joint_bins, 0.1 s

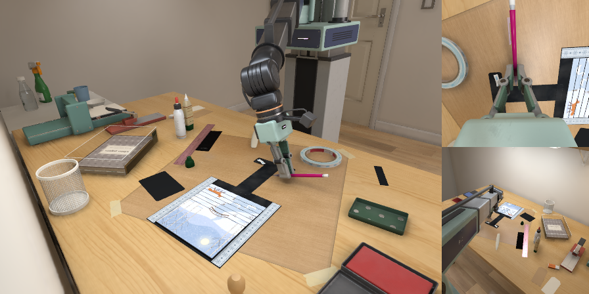R joints -32 75 156 161 19 -68 107, 675 474 27, -5 33 -94, 99 15 0, 6. Torso joints 702. Camera 1151 822 382, -56 -70 -44, -76 64 -5

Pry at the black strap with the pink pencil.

124 129 131 131 114 122 136 0 128
